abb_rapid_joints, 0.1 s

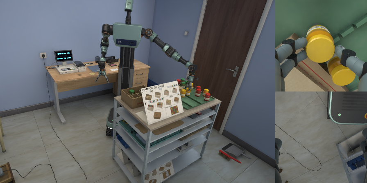R joints -52 11 113 8 -60 -90, 98 -278 802, 0 1 -100, -9 100 1, 126, tips 0 -75 146, 12 74 147, -12 74 147. L joints 22 55 32 56 -72 131, 380 733 945, 9 0 -100, 100 -3 9, 43, tips 0 30 146, 12 -30 147, -12 -29 147. Torso joints 886. Base. Camera 2192 174 1751, -90 0 -45, -4 100 9
T_ROB_R: MoveAbsJ [-52.3,10.9,112.6,8.3,-59.8,-90.4], vmax, fine, tool0;
T_ROB_R: g_MoveTo 126.1;
T_ROB_R: Set_thumb [0.0,-74.9,145.6];
T_ROB_R: Set_index [11.5,73.7,146.7];
T_ROB_R: Set_middle [-11.5,73.7,146.7];
T_ROB_L: MoveAbsJ [21.9,55.1,32.1,55.6,-72.0,131.4], vmax, fine, tool0;
T_ROB_L: g_MoveTo 42.9;
T_ROB_L: Set_thumb [0.0,30.4,145.7];
T_ROB_L: Set_index [11.5,-30.0,146.7];
T_ROB_L: Set_middle [-11.5,-29.2,146.8];
Set_torso [886.1];
Set_base [0.0,0.0,0.0];

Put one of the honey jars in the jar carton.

T_ROB_R: Set_index [11.5,73.6,146.8];
T_ROB_R: Set_middle [-11.5,73.6,146.8];
T_ROB_L: MoveAbsJ [21.7,55.2,32.5,55.7,-72.1,131.6], vmax, fine, tool0;
T_ROB_L: g_MoveTo 24.0;
T_ROB_L: Set_thumb [0.0,4.2,136.2];
T_ROB_L: Set_index [11.5,-9.9,140.6];
T_ROB_L: Set_middle [-11.5,-10.5,140.7];
Set_base [-0.1,-0.1,0.0];
